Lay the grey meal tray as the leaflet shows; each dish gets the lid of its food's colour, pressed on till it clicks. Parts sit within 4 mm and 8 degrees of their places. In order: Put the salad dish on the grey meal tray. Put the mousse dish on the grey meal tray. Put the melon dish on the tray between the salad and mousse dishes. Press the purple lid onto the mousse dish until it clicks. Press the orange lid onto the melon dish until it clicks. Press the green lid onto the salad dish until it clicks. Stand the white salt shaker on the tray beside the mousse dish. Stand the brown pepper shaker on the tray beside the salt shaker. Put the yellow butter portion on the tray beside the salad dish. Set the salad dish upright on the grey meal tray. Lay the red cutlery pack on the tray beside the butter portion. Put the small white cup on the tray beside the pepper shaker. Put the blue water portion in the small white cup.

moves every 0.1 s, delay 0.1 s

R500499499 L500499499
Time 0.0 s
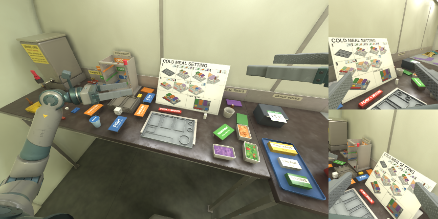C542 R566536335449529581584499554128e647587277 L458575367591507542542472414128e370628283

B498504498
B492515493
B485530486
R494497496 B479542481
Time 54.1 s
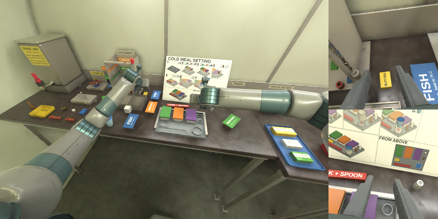C542 R556618395511569572599500485042e624560308 L461623443507569572599500490051e411610330

R565507507
R547507504
R527505502
hold
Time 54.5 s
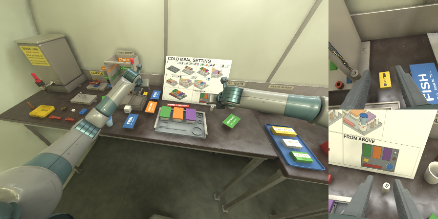C542 R574621397511569571599500485042e634562299 L461623443507569572599500490051e410610330

hold
hold
L500499499
hold
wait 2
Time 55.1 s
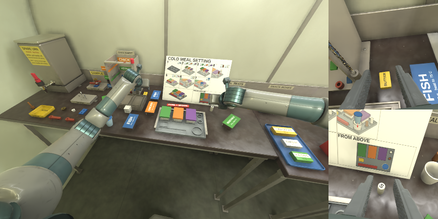C542 R575621397511569571599500485042e635562298 L461623443507569572599500490051e411610330

R499499499
Re497498503
R499499499
R499498499
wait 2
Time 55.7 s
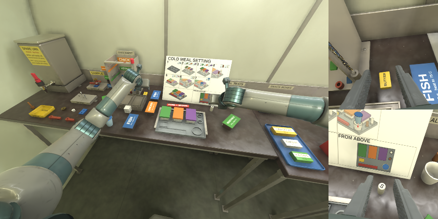C542 R575621397511569571599500485042e635561299 L461623443507569572599500490051e411610330

R501511504500500500492
R501522509
R502530510
R501528508
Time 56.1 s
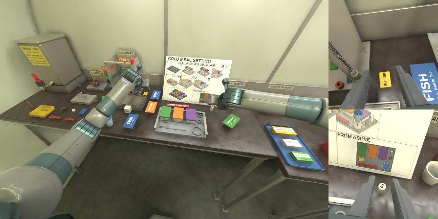C542 R575625399511569571599500485034e633565300 L461623443507569572599500490051e411610330

R500519503e495509504
R500509500500500500481e496505503
Re498500502
R500498498
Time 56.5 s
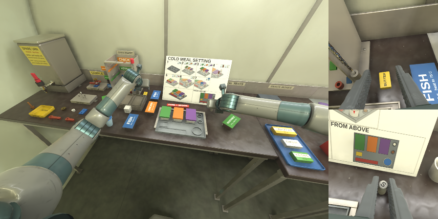C542 R575632401511569571599500485017e632567300 L461623443507569572599500490051e411610330

R500485499
R498470498500500500497
R486456491
R471452481e492475509
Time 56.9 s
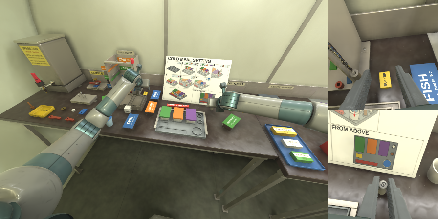C542 R575626400511569571599500485017e633563300 L461623443507569572599500490051e411610330

R454468470e485483515
R445488465e477494521
R450506467e476505521
R462511475
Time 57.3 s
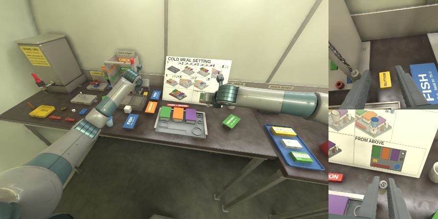C542 R561617391511569571599500485016e627560306 L461624443507569572599500490051e411611330

R478509485
hold
hold
hold
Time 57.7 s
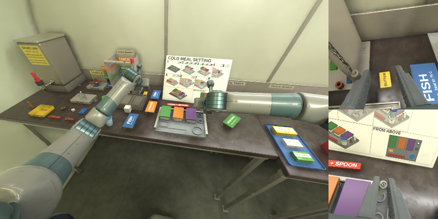C542 R553619386511569571599500485016e624560308 L461623443507569572599500490051e411610330

hold
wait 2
R501508499
R501516499
R501523499
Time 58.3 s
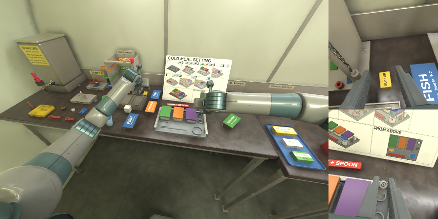C542 R553621386511569571599500485016e624562308 L461623443507569572599500490051e411610331

R501524499
R500521499
R500518499
R500510499
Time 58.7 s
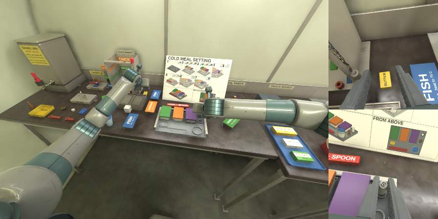C542 R553628386511570571599500485016e624567308 L461623443507569572599500490051e411610330

R500505499500500499511
hold
hold
hold
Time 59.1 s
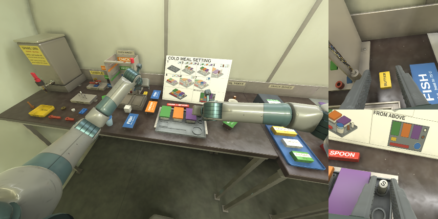C542 R553631387511569571599499485027e623568308 L461623443507569572599500490051e411610331

R500496498
R500485498e500489501
R503472499e504480499
R518464503500501500500
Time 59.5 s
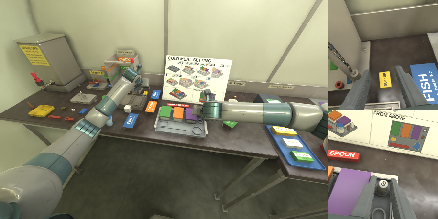C542 R553629386511569571599499485027e624565308 L461623443507569572599500490051e411610330

R536464506500502500514
R556474511501504501500
R569485515501504500500e535489468
R574495520501505500500e532494469
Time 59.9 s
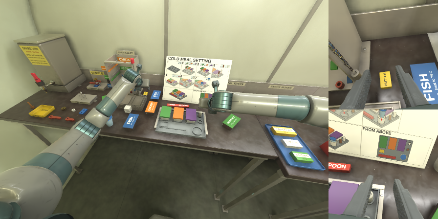C542 R566619389513569571598500482041e633560300 L461623443507569572599500490051e411610330

R574498527501505500500e524496474
R570498535501505500500
R566498542501505500500
R562500547501505499500
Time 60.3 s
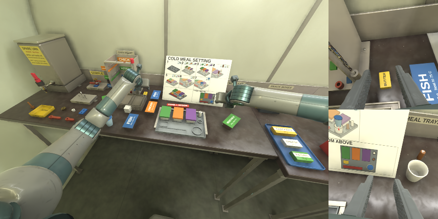C542 R590619399517569571597500477041e640560293 L461624443507569572599500490051e411611330

R560501550501505499500e492503509
R558503549501505499500e488503513
R556504544501505500500e487504514
R546505533e488506513
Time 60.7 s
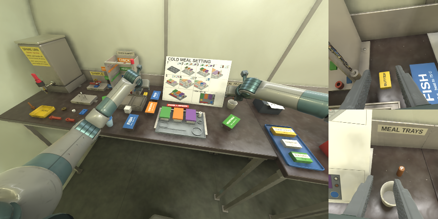C542 R610620416521568570596500471041e637560296 L461624443507569572599500490051e411611330

R535506522502503500500e491507509
R519503512
R508501505501501499500
hold
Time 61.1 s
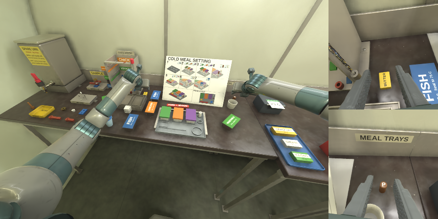C542 R622622424523568570595500468041e635562297 L461624443507569572599500490051e410611330

hold
hold
hold
R501510504500500500492
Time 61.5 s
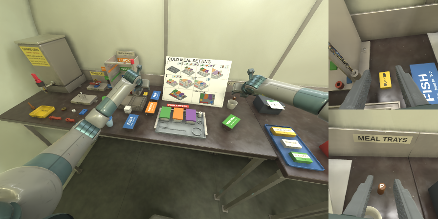C542 R622622424524568570595500468041e635562298 L461624443507569572599500490051e410611330

R503521509
R503529510
R502528507501500501500
R500519503
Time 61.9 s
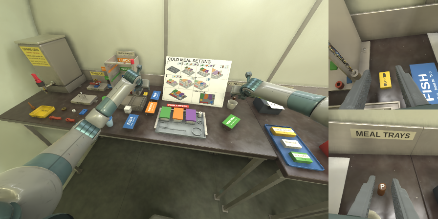C542 R623630427523568570595500468033e632566300 L461624443507569572599500490051e411611330

R500509499501500500481
hold
R499497498
R500487499
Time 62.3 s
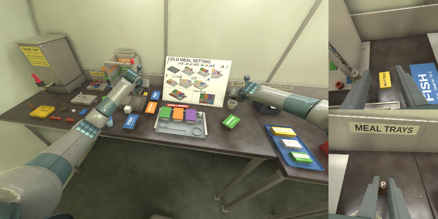C542 R623633428523567570595500468017e632568300 L461624443507569572599500490051e410611330

R498473498500500500497
R489457491500499500500
R477451482e509474494 Le503499502
R460461470500497500500e511478490
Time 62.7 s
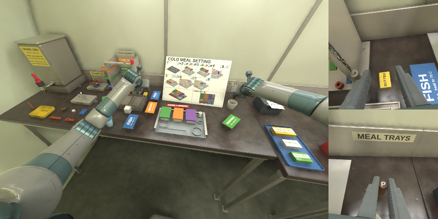C542 R620622425523567570595500469017e634562298 L461624443507569572599500490051e410611330

R447477461500496500500e509485492
R439492455499496500500
R436498453499496500500
R436500452500496500500
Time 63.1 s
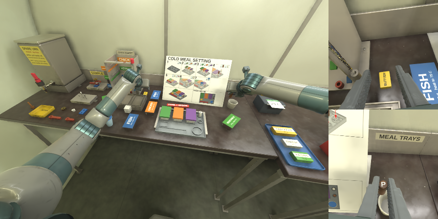C542 R602615412520567571596500473017e638557295 L461623443507569572599500490051e411610330

R435500451500495500500
R435500451500495500500e494500507
R435500451499495500500
R435501452499496500500
